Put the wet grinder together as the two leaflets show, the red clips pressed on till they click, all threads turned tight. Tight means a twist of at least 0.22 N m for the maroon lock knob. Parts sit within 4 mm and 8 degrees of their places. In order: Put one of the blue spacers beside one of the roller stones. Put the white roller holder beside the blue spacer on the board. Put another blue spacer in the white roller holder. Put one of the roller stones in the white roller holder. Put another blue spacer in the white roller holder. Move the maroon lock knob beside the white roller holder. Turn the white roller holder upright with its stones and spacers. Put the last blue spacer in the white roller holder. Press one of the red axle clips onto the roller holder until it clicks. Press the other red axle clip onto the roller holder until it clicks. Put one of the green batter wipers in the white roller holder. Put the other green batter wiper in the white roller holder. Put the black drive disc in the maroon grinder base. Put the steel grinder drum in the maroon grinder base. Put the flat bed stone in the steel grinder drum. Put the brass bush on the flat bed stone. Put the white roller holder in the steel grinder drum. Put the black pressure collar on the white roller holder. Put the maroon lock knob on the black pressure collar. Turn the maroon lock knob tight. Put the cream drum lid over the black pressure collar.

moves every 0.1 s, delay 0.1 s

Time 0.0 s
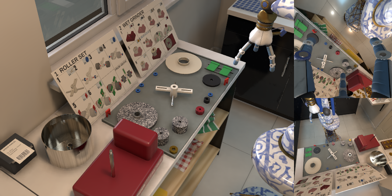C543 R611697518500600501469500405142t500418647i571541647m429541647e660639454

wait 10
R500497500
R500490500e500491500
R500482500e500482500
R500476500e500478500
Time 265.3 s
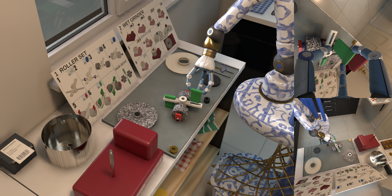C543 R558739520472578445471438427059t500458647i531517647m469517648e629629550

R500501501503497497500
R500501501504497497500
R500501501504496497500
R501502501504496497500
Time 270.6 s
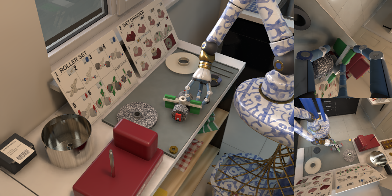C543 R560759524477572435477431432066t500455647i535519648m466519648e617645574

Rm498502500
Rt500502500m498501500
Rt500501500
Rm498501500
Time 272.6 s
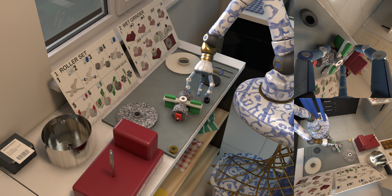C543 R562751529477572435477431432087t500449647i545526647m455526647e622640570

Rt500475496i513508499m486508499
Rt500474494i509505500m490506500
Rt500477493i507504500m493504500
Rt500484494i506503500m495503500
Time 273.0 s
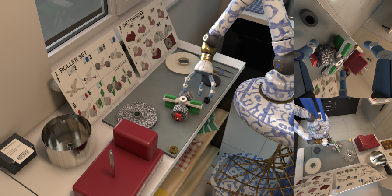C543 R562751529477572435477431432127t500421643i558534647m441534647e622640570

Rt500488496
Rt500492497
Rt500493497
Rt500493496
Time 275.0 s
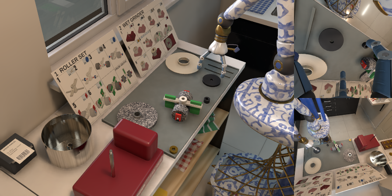C543 R587752576490598483444480420142t500389626i563536647m437536647e634629554

R515525528510505494500
R509523516506503496500
R503517506
R501511501
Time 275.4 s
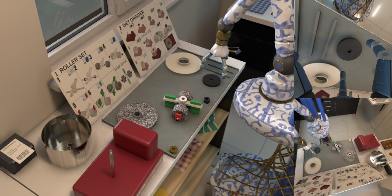C543 R592761586496600494438493422142t500389626i563536647m437536647e629632559

R500506500
R500502500501500500500
hold
hold
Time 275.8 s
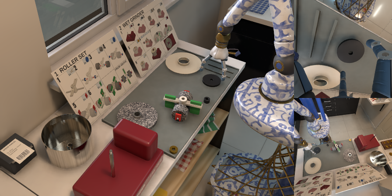C543 R592763586496600495438494422142t500389626i563536647m437536647e628633561

hold
hold
R501505500
R502511500
R501516500
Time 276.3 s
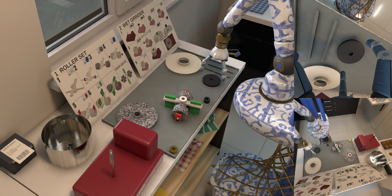C543 R593765586496600495438494422142t500389626i563536647m437536647e627633561

R501518500
R500515500
R500510500
R500505500
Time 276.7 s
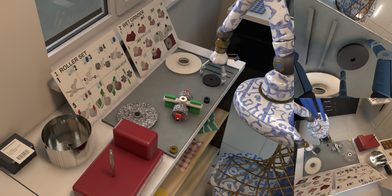C543 R593772587496600495438493422142t500389626i563536647m437536647e624637566

R500503500
R500501500
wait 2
Ri491495501m509495501
hold
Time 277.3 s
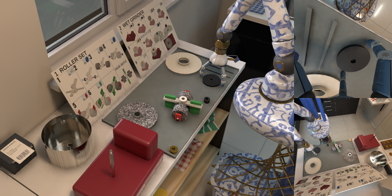C543 R593773586496600495438494422142t500389626i563536647m438536647e623638567

Ri491495500m508495500
Ri493496499m506497499
Ri494497499m506497499
Ri492497499m508497499
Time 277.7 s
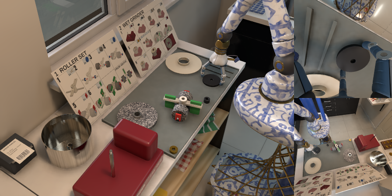C543 R593773586496600495438494422141t500389626i554530647m446530647e623638567

Ri490497499m510497499
Ri487497499m513497499
Ri485498500m516498500
Ri482499501m519498501
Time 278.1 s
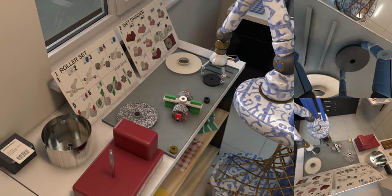C543 R593773586496600495438494422138t500389626i553528646m447529646e623638567

Ri481500501m520499501
hold
R500498500
R500492500
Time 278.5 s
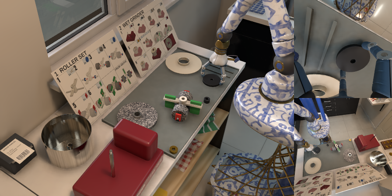C543 R593773586496600495438494422139t500389626i553531646m448530647e623638567

R500484500
R500474500
R500464500
R500455500
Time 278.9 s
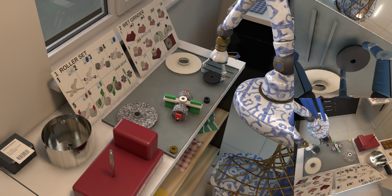C543 R593764586496600495438494422139t500389626i553531647m448530647e629632560

R500449500
R499446500
R499446501
R499449501
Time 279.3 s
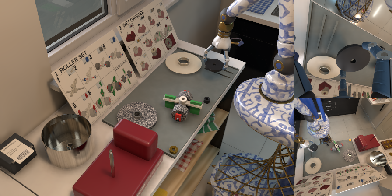C543 R593743586496600496438494422139t500389626i553531647m448530647e638625545

R500454501
R500466500
R500479500
R500490500
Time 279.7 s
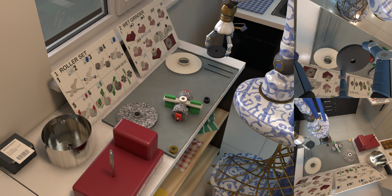C543 R593725586496600496438494422139t500389626i553531647m448530647e643624537

hold
hold
hold
B500501500
B500504500
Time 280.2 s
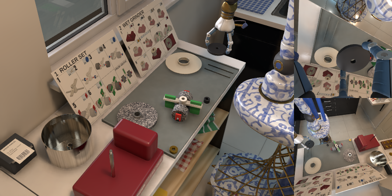C543 R593724586496600495438494422139t500389626i553531647m448530647e643623537

B500508500
R499499500 B500513500
B500517500
B500522500
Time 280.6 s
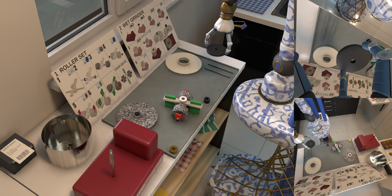C543 R591724583496600495438494422139t500389626i553531647m448530647e640623532

B500526499
R500500499 B500530499
B500533500
B500536500
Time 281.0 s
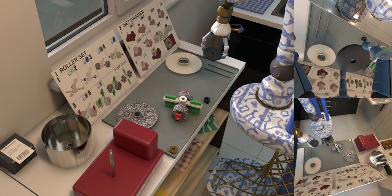C543 R585724575496600495438494422139t500389626i553531647m448530647e636623525

B500540499
B500544499
B500546500
B500548500
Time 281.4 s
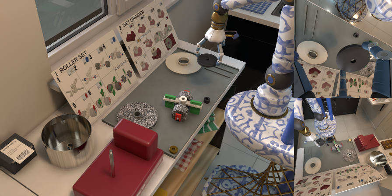C543 R575724559496600495438494422139t500389626i553531647m448530647e624623507

B500551499
B500553499
B500554499
B500555499
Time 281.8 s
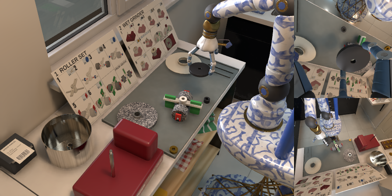C543 R563724540496600495438494422139t500389626i553531647m448530647e611623488

B500556499
B500557500
B500557500
B499557499
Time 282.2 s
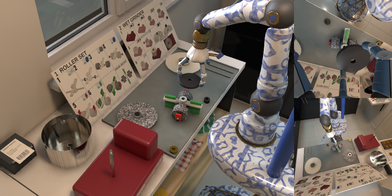C543 R552724523496600495438494422139t500389626i553531647m448530647e602623473

B499556499
B500554499
B500553500
B500552500
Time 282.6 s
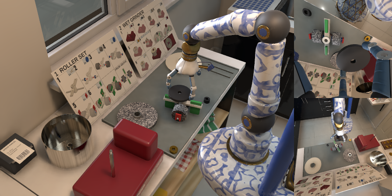C543 R537724501496600495437494422139t500389626i553531647m448530647e585623448

B500550499
B500547499
B500545499
B500542500
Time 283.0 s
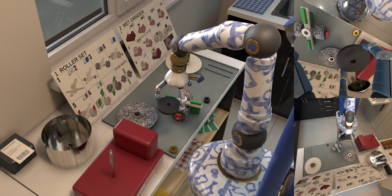C543 R527724485496600495437494422139t500389626i553531647m448530647e577623435

B500539500
B500536500
B500533499
B500528499
